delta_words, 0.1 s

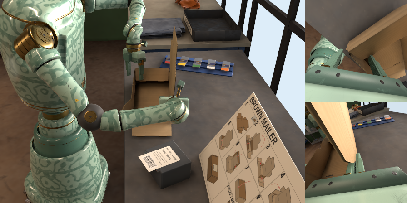R 84 720 1110, 1 36 93, 100 3 -3, 3. L -82 731 1329, 2 99 -16, 68 -13 -72, 78. Base. Camera 794, 0 55 83, 100 0 0

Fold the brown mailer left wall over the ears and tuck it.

R right 1 near 1 tipnear 1 close 2 L right 3 up 1 away 10 tipaway 2 cw 10 tipleft 4 open 6 B500500500
